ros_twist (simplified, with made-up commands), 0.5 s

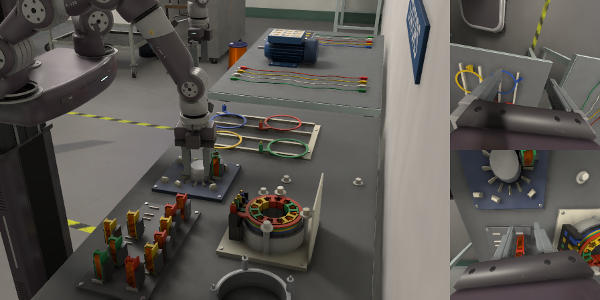R 508 -119 100, 0 1 -100, 98 18 1, 38. L 297 475 189, 0 0 -100, 0 100 0, 94. Base. Camera 893 -1087 687, -27 85 -46, 95 30 -1

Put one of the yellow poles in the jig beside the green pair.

right_twist: {linear: {x: -0.015, y: -0.257, z: -0.005}, angular: {x: -0.01, y: 0.01, z: -0.17}}
right_gripper: {position: 0.038}
left_twist: {linear: {x: 0.000, y: 0.000, z: 0.000}, angular: {x: 0.00, y: 0.00, z: 0.00}}
left_gripper: {position: 0.094}
cmd_vel: {linear: {x: 0.000, y: 0.000}, angular: {z: 0.000}}
